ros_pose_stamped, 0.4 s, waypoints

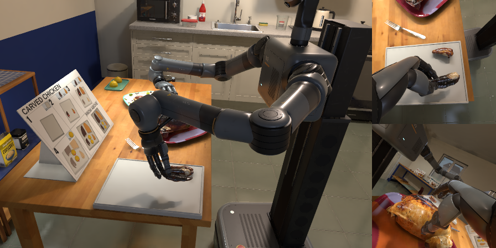R 494 -215 856, -26 58 -77, -23 74 64, 90, tips 17 -6 123, 28 99 125, 6 101 124, -17 100 121. L 504 286 849, -42 51 -75, -21 75 63, 4, tips 17 -43 122, 25 -63 124, 6 -65 123, -14 -62 121. Base. Camera 501 996 1411, -6 -88 -48, -100 4 5
right_pose: {position: {x: 0.4945, y: -0.2146, z: 0.8558}, orientation: {x: 0.156, y: -0.928, z: -0.329, w: 0.085}}
right_gripper: {position: 0.0896}
right_thumb: {thumb_x: 0.0168, thumb_y: -0.0061, thumb_z: 0.1233}
right_index: {index_x: 0.0284, index_y: 0.0995, index_z: 0.1249}
right_middle: {middle_x: 0.0056, middle_y: 0.1005, middle_z: 0.1245}
right_ring: {ring_x: -0.0174, ring_y: 0.1001, ring_z: 0.1211}
left_pose: {position: {x: 0.5040, y: 0.2864, z: 0.8494}, orientation: {x: 0.169, y: -0.920, z: -0.310, w: 0.169}}
left_gripper: {position: 0.0043}
left_thumb: {thumb_x: 0.0165, thumb_y: -0.0434, thumb_z: 0.1215}
left_index: {index_x: 0.0250, index_y: -0.0630, index_z: 0.1239}
left_middle: {middle_x: 0.0056, middle_y: -0.0654, middle_z: 0.1232}
left_ring: {ring_x: -0.0139, ring_y: -0.0615, ring_z: 0.1209}
base: {forward: 0.0000, left: 0.0000, turn_left: 0.000}

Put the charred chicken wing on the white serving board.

right_pose: {position: {x: 0.4940, y: -0.2141, z: 0.8558}, orientation: {x: 0.154, y: -0.928, z: -0.328, w: 0.085}}
right_gripper: {position: 0.0892}
right_thumb: {thumb_x: 0.0169, thumb_y: -0.0063, thumb_z: 0.1232}
right_index: {index_x: 0.0283, index_y: 0.0996, index_z: 0.1248}
right_middle: {middle_x: 0.0056, middle_y: 0.1003, middle_z: 0.1245}
right_ring: {ring_x: -0.0176, ring_y: 0.1003, ring_z: 0.1210}
left_pose: {position: {x: 0.4975, y: 0.3266, z: 0.8134}, orientation: {x: 0.104, y: -0.919, z: -0.343, w: 0.164}}
left_gripper: {position: 0.0000}
left_thumb: {thumb_x: 0.0219, thumb_y: -0.0579, thumb_z: 0.1153}
left_index: {index_x: 0.0240, index_y: -0.0470, index_z: 0.1179}
left_middle: {middle_x: 0.0056, middle_y: -0.0597, middle_z: 0.1212}
left_ring: {ring_x: -0.0140, ring_y: -0.0615, ring_z: 0.1209}
